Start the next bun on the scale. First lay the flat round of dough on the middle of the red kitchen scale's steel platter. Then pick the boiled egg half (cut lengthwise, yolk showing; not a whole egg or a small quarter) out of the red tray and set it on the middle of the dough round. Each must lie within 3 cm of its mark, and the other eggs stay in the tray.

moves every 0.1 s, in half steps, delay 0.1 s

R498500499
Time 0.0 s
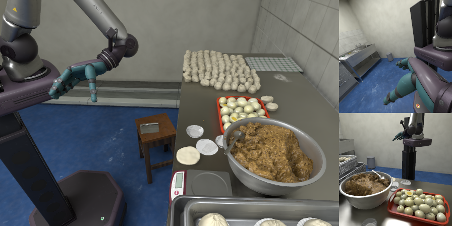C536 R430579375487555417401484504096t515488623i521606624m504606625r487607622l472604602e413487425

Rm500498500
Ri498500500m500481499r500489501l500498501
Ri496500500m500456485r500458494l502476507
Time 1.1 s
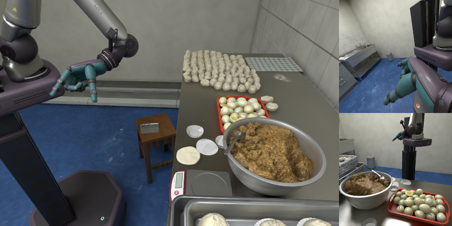C536 R430579374487555417401483504071t515488623i515605624m506544576r490539569l478538562e413487425

R530532509492470516500t500507502i500494502r500500499l501500498
R534536509490462520500t500503501i500498501l500500499
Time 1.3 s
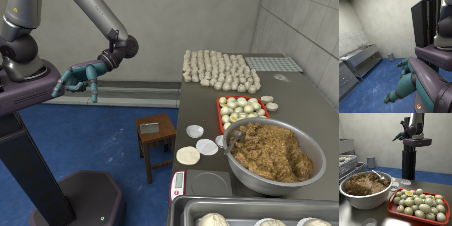C536 R431580375489554416402481500065t515492624i515601625m506543574r490540566l479539560e414488425

R534536509489460521500t500496499i500504499m500501501
R533536511488458523500t500496499i500503499
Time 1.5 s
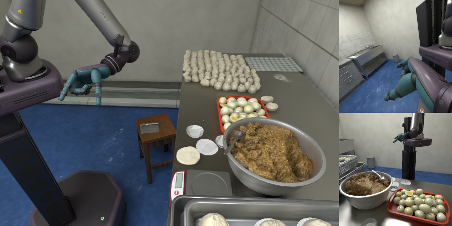C536 R434583375495551414403476491060t515496625i515598626m506543573r490540566l479539559e418491427

R533534511490458524500
R532534508491458523500t499500500
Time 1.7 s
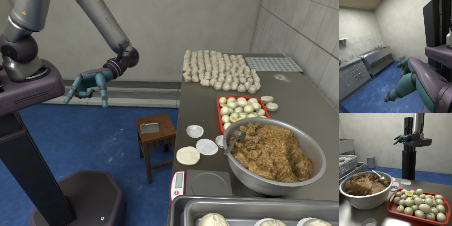C536 R438586376502548412407469480064t515493624i515600626m506543574r490540566l479539559e422494429

R532534508491458523500t500501500i500502499
R531536507489458521500t500502500
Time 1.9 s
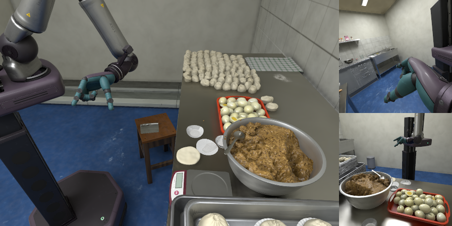C536 R441589377510546412413462470064t515492624i515599626m506544574r490540566l479539559e426497431

R532536508489458521500t500504501i500501500
R532534508489456521500t500510502i500495501m500500498r500500498l500501499
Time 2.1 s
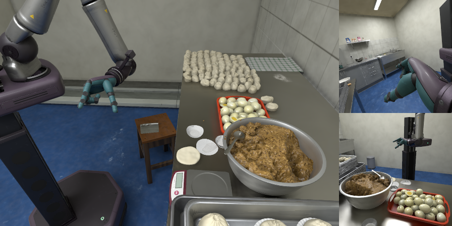C536 R444592378518544412420455461062t515493624i515597626m506544574r490540566l479539559e429501434

R532534508488458523500t500504501i500501500m501500500r500501500l500500501
R532534508488458523500t500510501i500493501m500500498r500500499l500500499e531542522
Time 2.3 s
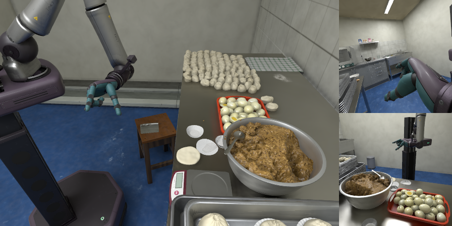C536 R448595378526543413428449453058t515497625i515596627m506544574r490540565l479539559e432504436

R532534505490458524500t500499500i500501500m500500501r500500501l500500501
R532534505491458523500t500510501i500489502m500500499r500500499l501500499
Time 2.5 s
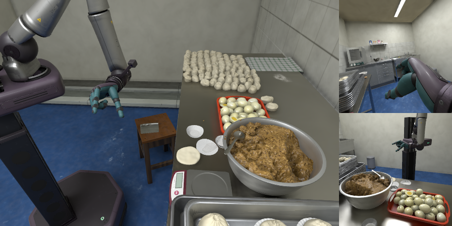C536 R451597379533542415438442447053t515501626i515595627m506544573r490540565l478539559e435508439

R532532505491458523500t500497499i500502499m500500501r500500501l501500501
R534532507489458521500t500510500i500490501m500500499r500500499l501500499
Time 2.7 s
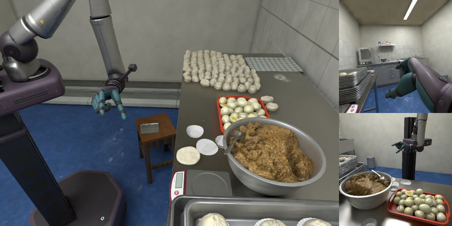C536 R454600380540542419449436442050t515503626i515592627m506544573r490540565l478539559e437512440

R534532507489456521500t500493498i500507497m500500501r500500501l500500501
R532534505489458521500t500497499i500504499e522544518
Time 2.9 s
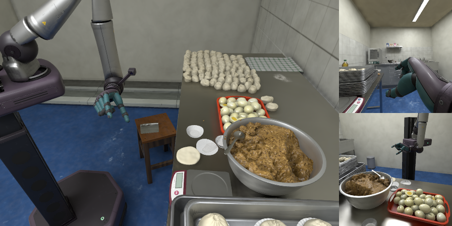C536 R457603381547543423461432438046t515505626i515589628m506544573r490540565l479539559e439515442

R532534505490458524500t500506500i500494500m500500499r500500498l500500499e519542514
R533532504490458524500t500501500i500499500m500500501r500500501l501500500e518542513
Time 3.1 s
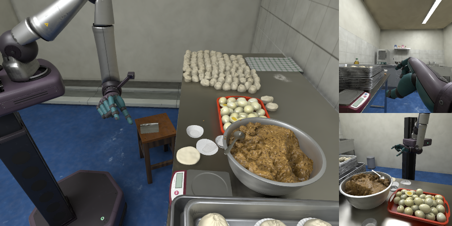C536 R461606381554543428474427436050t515503625i515592626m506544573r490540566l479539559e441519444

R535532505490458524500t500508500i500492500m500500498r500500498l500500498e517542515
R535532505489458521500t500498499i500505499m500500501r500500501l500500501e517542515
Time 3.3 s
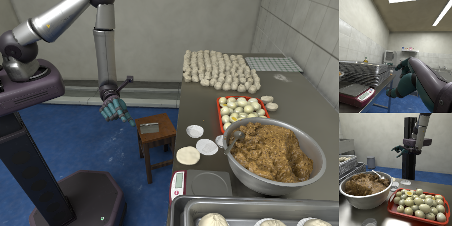C536 R464609382559545433487424436042t515508626i515587627m506544573r490540565l479539559e443523445

R535532505489458521500t500507499i500495500m500500499r500500499l500500499e516542512
R535532505489456521500t500494499i500506499m500500502r500500502l500500501e514542511
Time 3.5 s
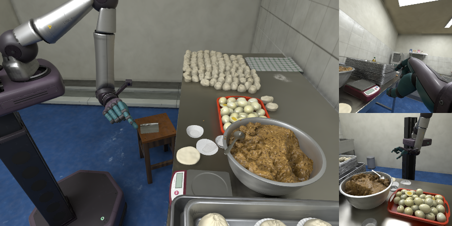C536 R467612383564548440500422438041t515509625i515586627m506544573r490540564l479539558e444526446

R535532505490456524500t500497500i500503499m500500501r500500501e513538510
R535532505490458524500t500493500e510540506
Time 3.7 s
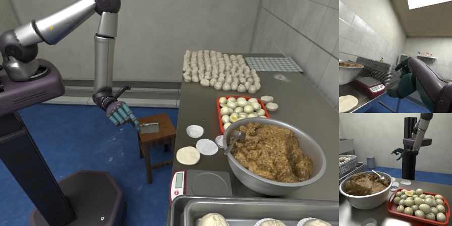C536 R471615383568550446512420441040t515510625i515586627m506544573r490540565l479539558e445530447

R535530505491458523500t500497500e510536506
R535532505489458521500e511536505
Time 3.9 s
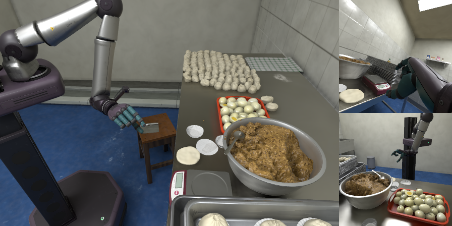C536 R474618384570553453526420446047t515505625i515590626m506544574r490540566l478539559e446533448

R535532505489458521500e508548517
R536532503489458521500e504560543
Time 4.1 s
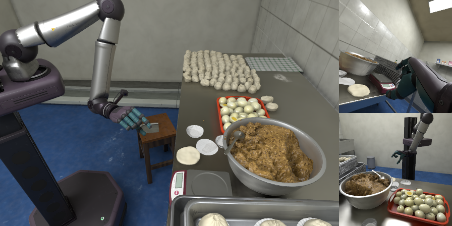C536 R477621385572557461537420453048t515504625i515590626m506544574r490540566l478539559e447536449

R536532503490458524500e498574564
R536530506490458524500e493586569
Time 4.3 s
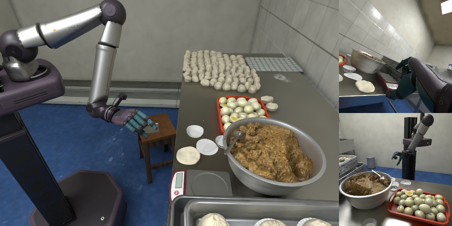C536 R480624385573560467547421460048t515504625i515590626m506544574r490540566l478539559e448541451

R536530506489460521500e492590559
R536528506490464520500e490588548
